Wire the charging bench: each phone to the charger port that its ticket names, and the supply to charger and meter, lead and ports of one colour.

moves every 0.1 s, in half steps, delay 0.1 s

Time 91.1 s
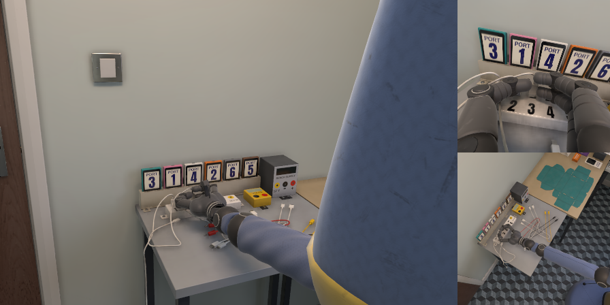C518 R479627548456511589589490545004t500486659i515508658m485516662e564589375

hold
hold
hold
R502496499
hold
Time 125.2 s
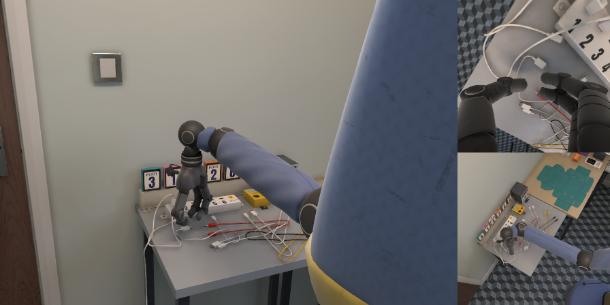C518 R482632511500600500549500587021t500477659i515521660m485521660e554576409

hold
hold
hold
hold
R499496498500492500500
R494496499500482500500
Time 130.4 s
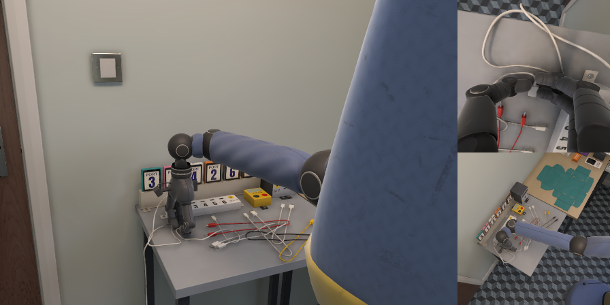C518 R475640517499600501455499589006t500485658i515510658m485516660e556566429

R546448514510510510500
R561456523516518518500e560546460
R561464530521524527500t500509495i500496498m500489496e603554466
R552472534527530537500
R529476534530532550500
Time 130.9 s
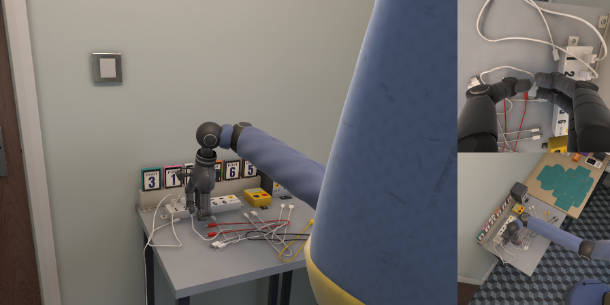C518 R487631524481597517472478594005t500485658i515510658m485516661e575578419

R508480531530532562500
R494482529530528570500
R489482533527522576500
R487484536524518579500
R487488541516518582500
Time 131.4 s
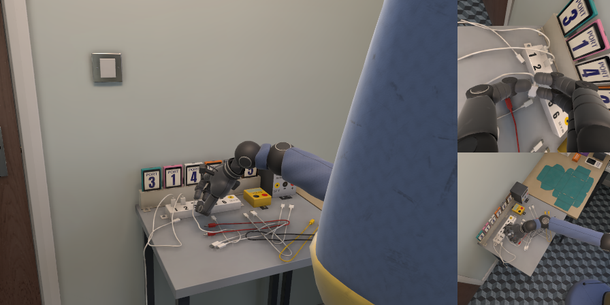C518 R485626533439566545515455588005t500485658i515509658m485516661e607587406

R486494542509518585500
R486498542503518584500
R483502542501518580500
R483506534502514568500e442494512
R484508526503508552500e458488530
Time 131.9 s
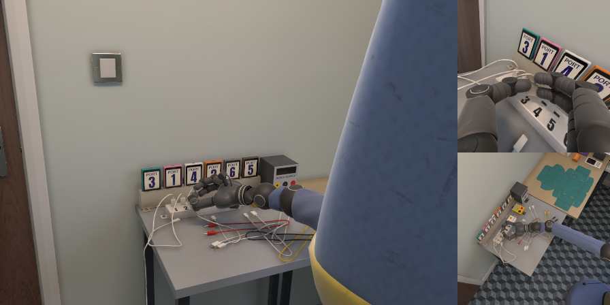C518 R481625545418514556553477582005t500485658i515509658m485516661e595589398

R492506520505504531500e470486534
R495504511503502515500e480490527
hold
R499498498
hold
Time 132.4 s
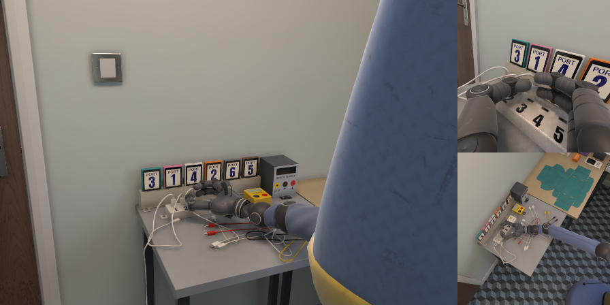C518 R480626548418501558557484581005t500485658i515509658m485516661e591588402

hold
hold
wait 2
Re509496513
Re520496518
Re527494520
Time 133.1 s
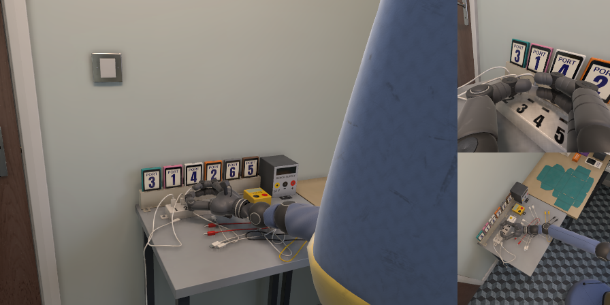C518 R479626548418501558557484581005t500485658i515509658m485516661e593587403

R501498494500504500500e520498508
R504496492499514498500
R506492488496526498500
R507488485493534497500
R510490483492540496500
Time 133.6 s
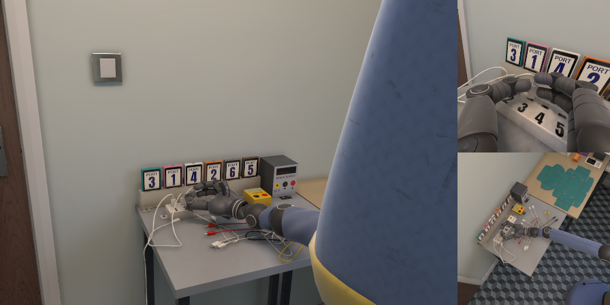C518 R481625547430504572570485569005t500485658i515509658m485516661e591590392

R511490485491544494500
R512490486491544494500
R511492487492538496500
R510494490493530497500
R505496494496518498500
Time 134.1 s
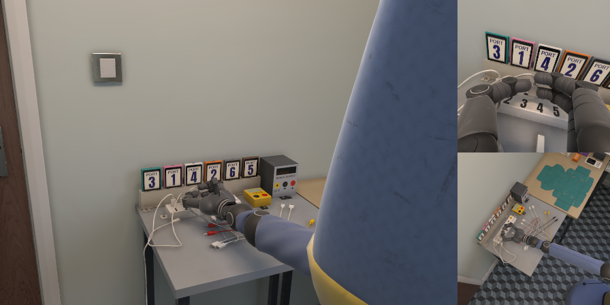C518 R485624545454512588587486547005t500485658i515509658m485516661e574591373

hold
hold
R502494499501502502500
hold
hold
